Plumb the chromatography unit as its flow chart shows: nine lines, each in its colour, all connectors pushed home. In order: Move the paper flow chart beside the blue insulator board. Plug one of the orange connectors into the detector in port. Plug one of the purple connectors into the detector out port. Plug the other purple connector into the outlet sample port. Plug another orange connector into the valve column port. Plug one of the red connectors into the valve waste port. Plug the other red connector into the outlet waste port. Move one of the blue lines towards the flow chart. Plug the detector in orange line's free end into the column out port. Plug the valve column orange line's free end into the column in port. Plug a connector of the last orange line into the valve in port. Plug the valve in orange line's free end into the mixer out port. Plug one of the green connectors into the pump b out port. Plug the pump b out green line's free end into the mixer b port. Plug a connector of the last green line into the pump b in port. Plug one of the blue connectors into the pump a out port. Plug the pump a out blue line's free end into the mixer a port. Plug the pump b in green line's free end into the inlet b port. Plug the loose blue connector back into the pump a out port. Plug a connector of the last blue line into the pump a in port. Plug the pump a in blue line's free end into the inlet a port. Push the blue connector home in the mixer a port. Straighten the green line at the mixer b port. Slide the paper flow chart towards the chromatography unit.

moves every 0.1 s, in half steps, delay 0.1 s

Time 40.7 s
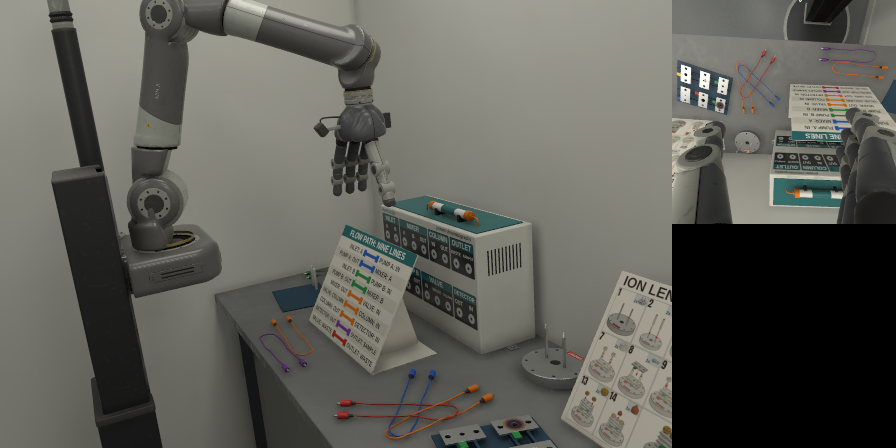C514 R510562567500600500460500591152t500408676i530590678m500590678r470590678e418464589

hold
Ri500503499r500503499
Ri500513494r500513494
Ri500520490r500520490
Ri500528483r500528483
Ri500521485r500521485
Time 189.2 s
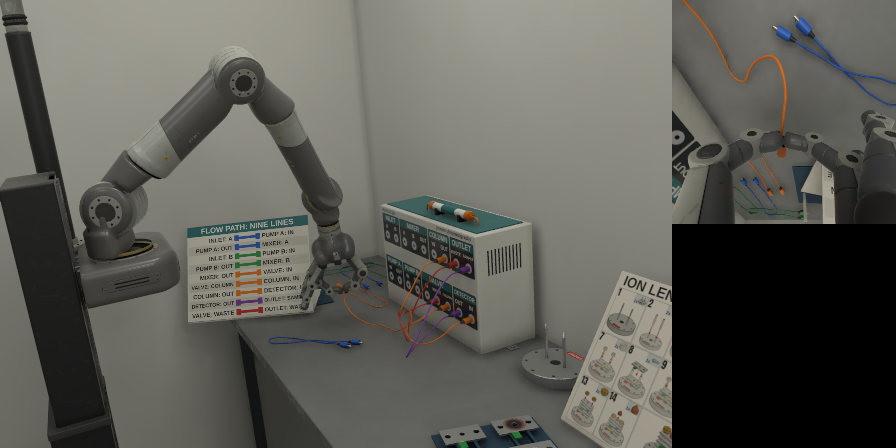C514 R491644643510599513401510501000t500487658i530607670m500509660r470607670e447496588

R583428459489570486500i500503498
R581424463488576488500i500503498r500502498
R585428461486578489500
R587438460483576491500
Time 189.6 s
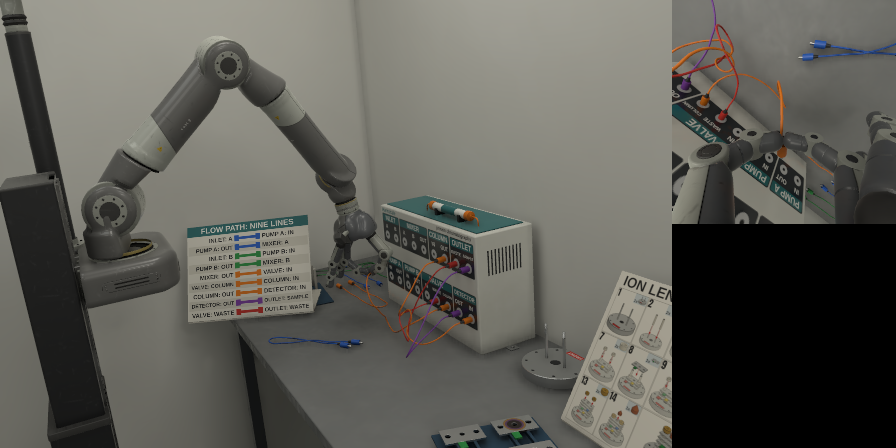C514 R511629632523597496417522552000t500487658i530611667m500509660r470611668e439489597

R584460457485562493500
R577480458487546495500
R560498463490528498500t500503498i500498501m500494497r500499501
R544508472494514499500t500504498i500497502m500493496r500497503
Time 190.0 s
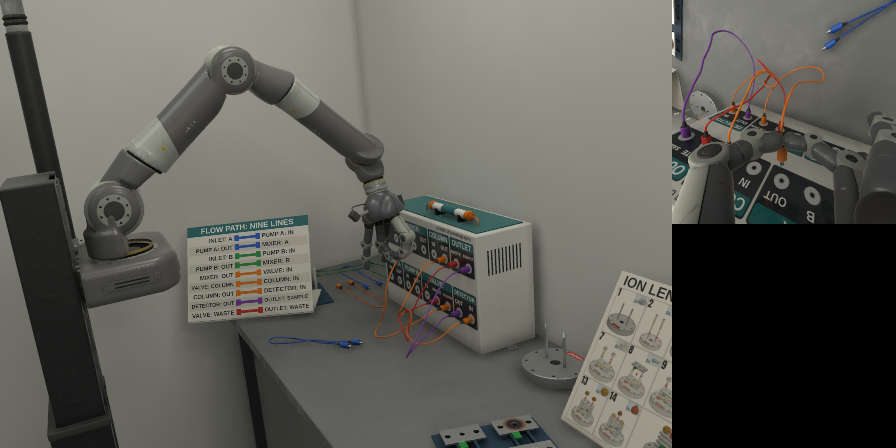C514 R529619623521595476451532581000t500487657i530611667m500508660r470611667e442495604

R530510479498506498500i500495503r500495503
R517508487t500505498i500493504m500492496r500492505
R507504495t500503499i500492505m500495498r500493504
Ri500493504m500495497r500493504
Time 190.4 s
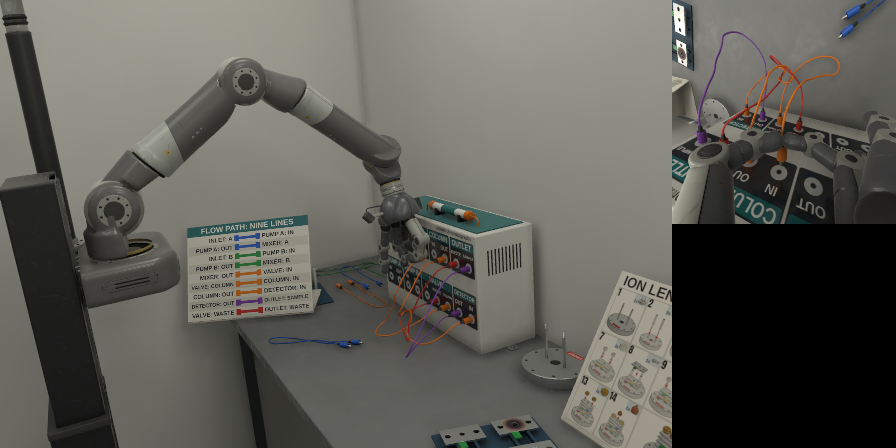C514 R536620618520594472457534584000t500487658i530606670m500508660r470606670e447501605

Ri500494503r500494503
R500500500
hold
hold
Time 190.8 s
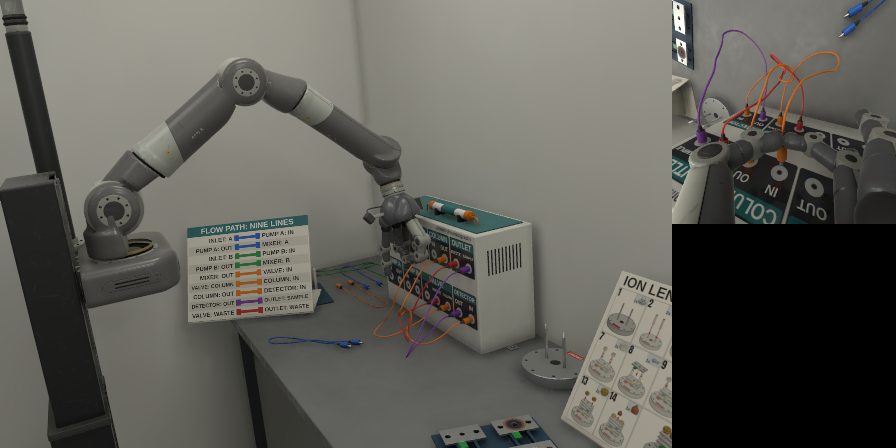C514 R537621618520594472457534584000t500487658i530599674m500508660r470599674e447501605

R504498503
R509496506
R513498507
R513500507
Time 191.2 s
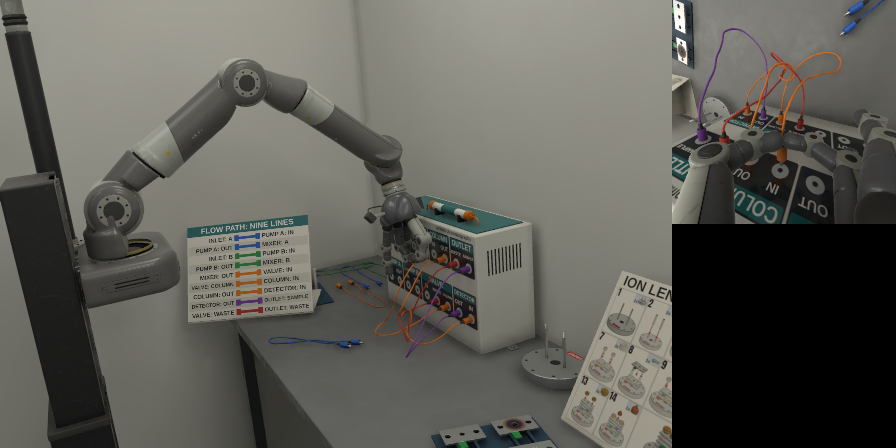C514 R538620618520594472457534584000t500487658i530598674m500508660r470599674e447502605

R511502504
R508504502
R506504501
R506502501
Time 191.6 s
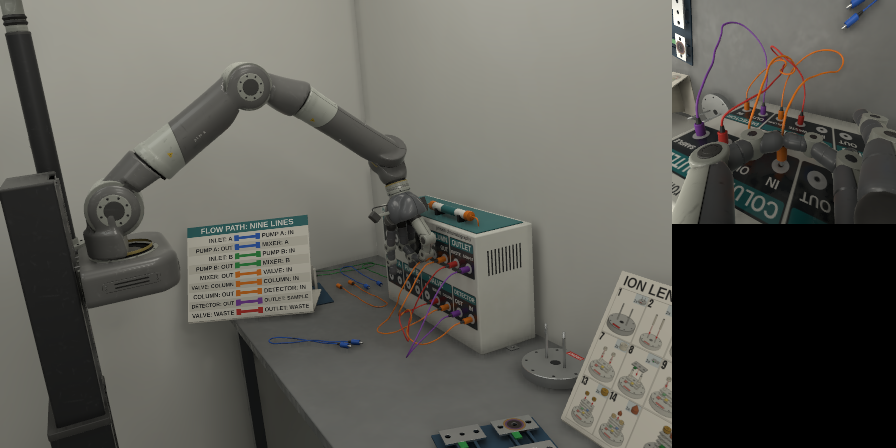C514 R540621619520594472457534584000t500487658i530598674m500508660r470599674e449504605

R504498503501498496500
R501494504503494493500t500503498i500499501r500499501
R499488506506492489500t500504498i500498501m500493496r500498501
R497488506506490489500t500505497m500492495r500497501
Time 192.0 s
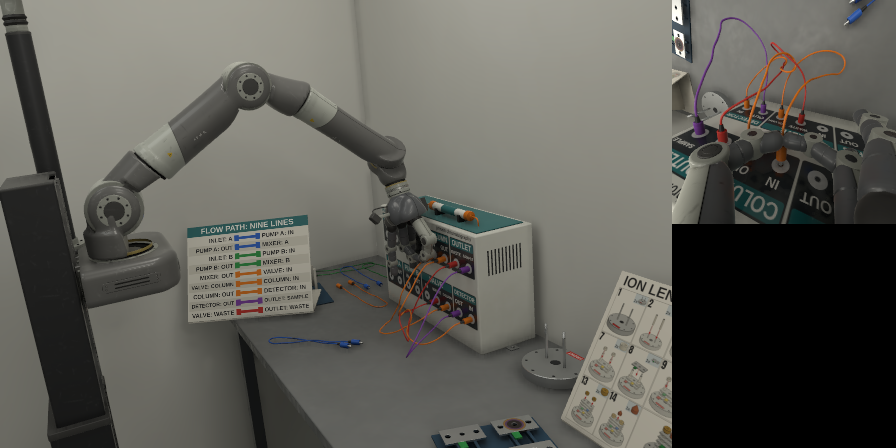C514 R541621619523594474457534583000t500487658i530598675m500508660r470598675e448503605

R499490506506492491500i500498501m500491494
R499492506505494493500t500507496i500498501m500490494
R501492504503496494500t500508495m500488493
Rr500499500
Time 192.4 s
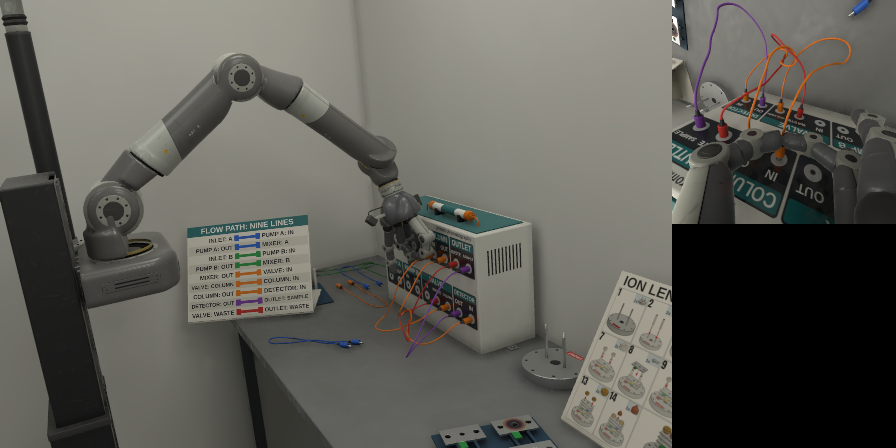C514 R540619620530593479454534582000t500487659i530596676m500508660r470595676e445498603

hold
hold
hold
R504496503t500511493i500502499m500485491r500502500
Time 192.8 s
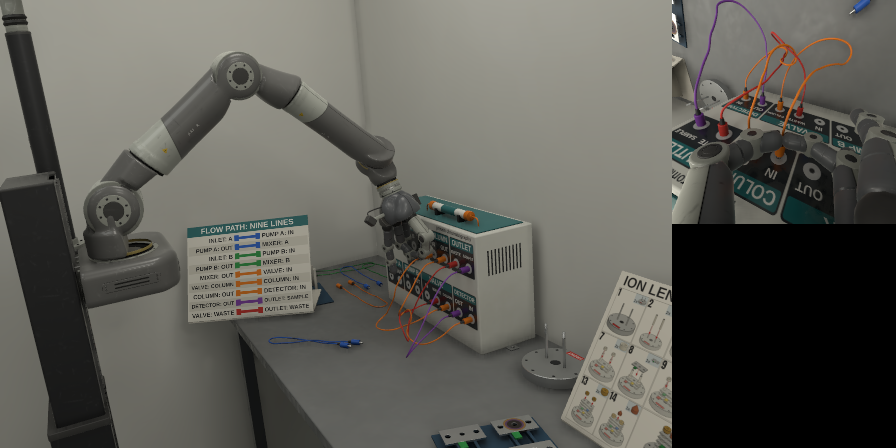C514 R540619620531593480454534582000t500486659i530595676m500508660r470594676e445497603

R507494503500498500500t500517489i500504498m500476483r500505498
R511494506500496500500t500519487m500473480
R515494507500494500500t500519486m500472479r500502499
R517494509t500520486m500471478
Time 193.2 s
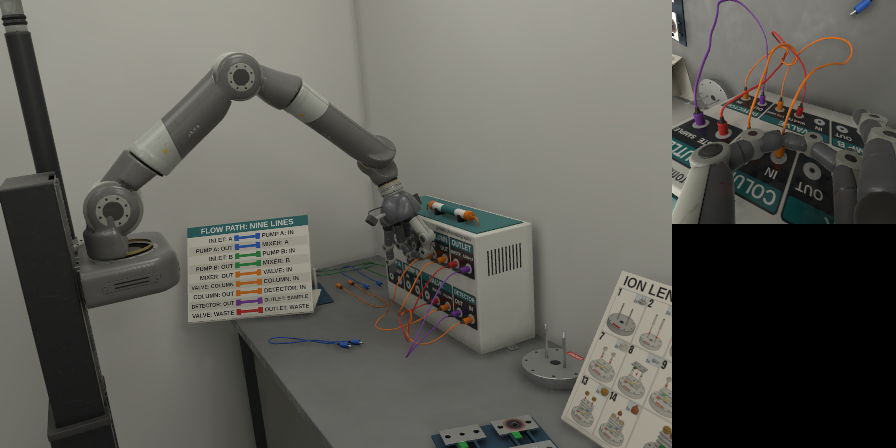C514 R540619620531593480453533582000t500487659i530598675m500508660r470598674e445498603

R518494512500496498500t500520485m500470477
R520494514i500499500r500499501
R524494515t500521485i500499501m500469476
R524492515t500521484i500498501m500468475r500498501
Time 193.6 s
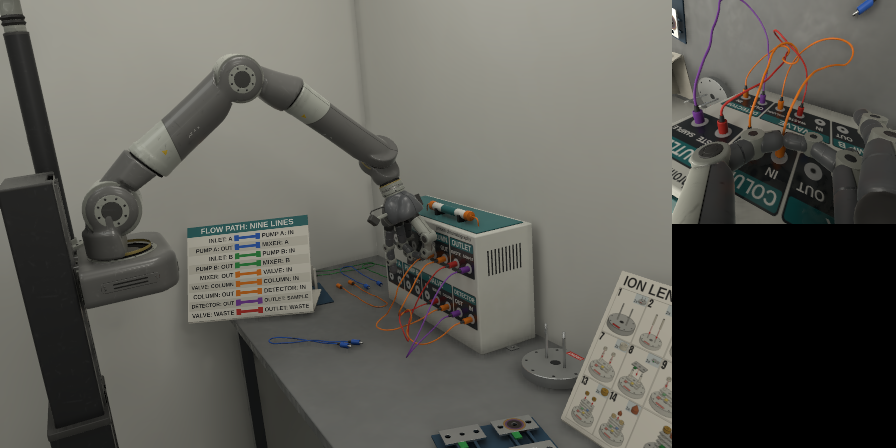C514 R542619621531593480451533581000t500488659i530598674m500508660r470598675e446499603

R518494512
Rt500522483i500498501m500467473r500498501
hold
hold
R509496508
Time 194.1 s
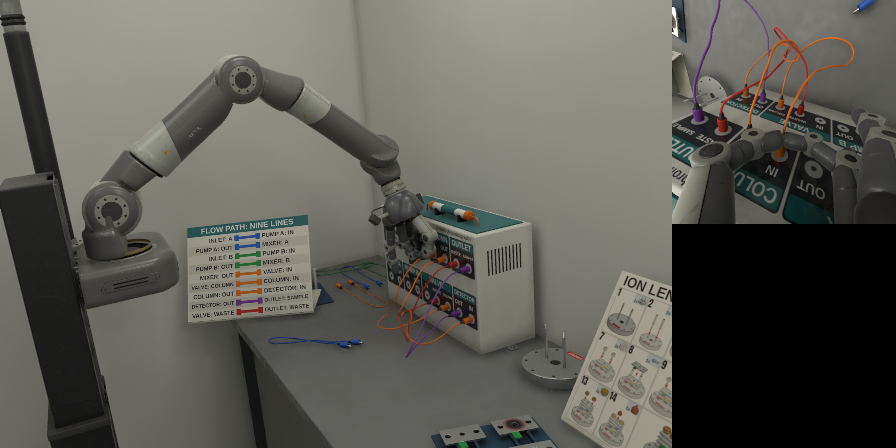C514 R542619621530593480452533581000t500488659i530596676m500508660r470596676e446500603

R502498502i500499500m500467474r500499500
R500498502t500516488i500507497m500475482r500507497
Rt500503495i500519489m500493493r500517491
Rt500494499i500522486m500507499r500517490
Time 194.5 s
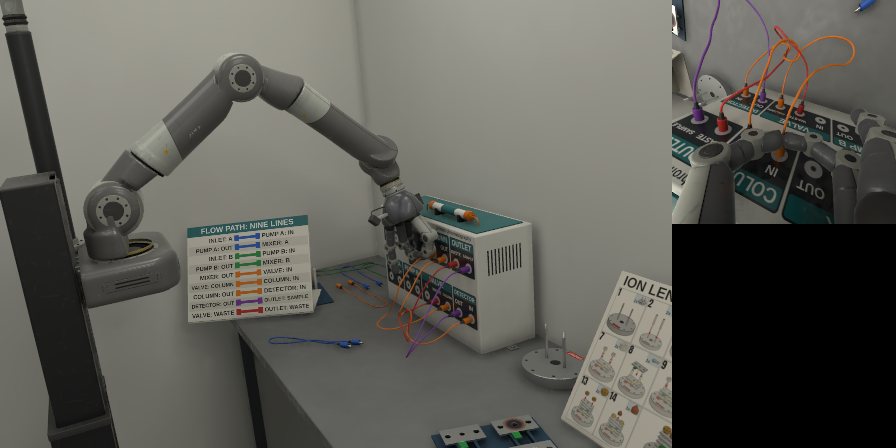C514 R542619621531593480451534581000t500488659i530597675m500508660r470597675e446498603

Rt500493500i500520486m500510500r500515489
Rt500493499i500513490m500511501r500512491
Rt500494500i500507494m500505501r500512491
Ri500503497
